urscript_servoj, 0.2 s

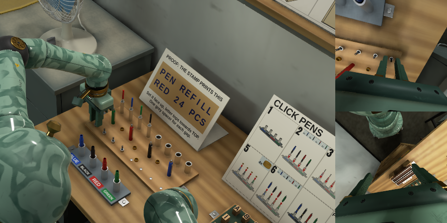R joints 128 12 -97 113 144 -95 125, 349 7 243, 0 0 -100, 0 100 0, 110. L joints 39 102 -63 84 125 -70 29, 294 664 39, -1 0 -100, -50 87 0, 21. Torso joints 290. Base. Camera 166 -478 1159, 22 70 -68, 97 -21 10
servoj([2.2267, 0.2157, -1.6948, 1.9692, 2.5144, -1.6544, 2.1783]) # right
rq_move(0) # right
servoj([0.6754, 1.7832, -1.1077, 1.4645, 2.1882, -1.2146, 0.5123]) # left
rq_move(207) # left
set_torso([0.290])
set_base([0.000, 0.000, 0.0000])

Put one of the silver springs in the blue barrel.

servoj([0.6737, 1.7814, -1.1098, 1.4664, 2.1828, -1.2088, 0.5135]) # left
set_base([0.000, 0.000, -0.0003])
